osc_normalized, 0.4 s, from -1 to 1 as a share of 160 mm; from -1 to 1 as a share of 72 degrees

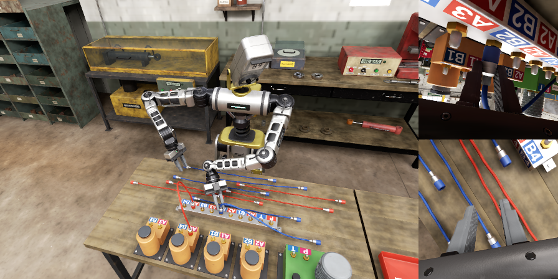R 347 -246 960, 12 37 -92, 95 -31 0, 29. L 484 -4 877, 70 44 -55, -54 84 0, 16. Base. Camera 1146 200 1838, -74 -27 -62, -30 95 -6

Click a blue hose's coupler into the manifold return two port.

[-0.003, 0.001, -0.001, 0.000, 0.000, 0.000, 0.47, 0.000, 0.001, 0.006, -0.001, 0.003, 0.000, 0.47, 0.000, 0.000, 0.000]
